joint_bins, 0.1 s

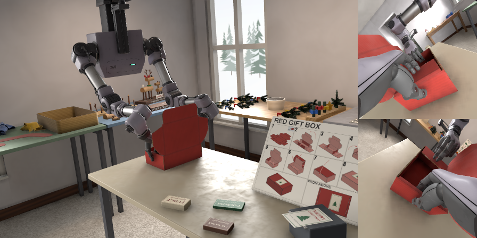R joints 33 -11 60 24 -94 -90, 539 -88 802, 1 -6 -100, -13 99 -6, 3, tips 15 38 124, 21 57 125, 5 56 124, -12 43 56, -28 40 50. L joints 17 7 81 69 -85 -78, 511 123 834, 9 -44 -89, -17 88 -45, 54, tips 15 -12 124, 24 -82 125, 5 -81 125, -11 -40 66, -27 -38 60. Torso joints 493. Base. Camera 1980 -780 1366, -84 49 -23, 52 85 -9

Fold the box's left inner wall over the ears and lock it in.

128 128 128 128 128 128 0 128 128 128 128 128 128 128 128 128 128 128 128 128 128 128 129 121 130 107 123 132 145 128 128 128 128 128 128 128 128 128 128 128 128 128 128 128 128 128 128 128
